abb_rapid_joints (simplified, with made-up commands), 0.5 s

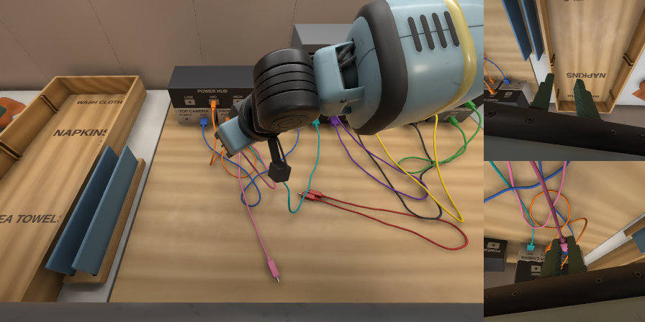R joints 139 22 -105 115 74 -60 63, 498 12 109, 40 30 -87, -60 80 -1, 11. L joints 137 76 -78 114 99 -99 25, 460 390 234, 26 -7 -96, 25 97 0, 32. Torso joints 340. Base. Head 0 53. Camera 210 0 432, 60 0 -80, 0 -100 0
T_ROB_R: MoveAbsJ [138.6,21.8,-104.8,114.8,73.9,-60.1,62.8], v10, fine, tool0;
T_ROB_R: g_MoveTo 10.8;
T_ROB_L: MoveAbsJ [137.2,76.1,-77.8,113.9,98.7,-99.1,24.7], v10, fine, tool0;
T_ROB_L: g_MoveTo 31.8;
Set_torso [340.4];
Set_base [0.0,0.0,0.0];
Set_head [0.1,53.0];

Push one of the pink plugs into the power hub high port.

T_ROB_R: MoveAbsJ [137.7,10.5,-105.9,97.6,73.4,-72.3,87.6], v150, fine, tool0;
T_ROB_R: g_MoveTo 0.0;
T_ROB_L: MoveAbsJ [137.1,76.1,-77.9,113.9,98.7,-99.0,24.7], v10, fine, tool0;
Set_base [0.1,0.0,0.0];
Set_head [0.1,52.8];
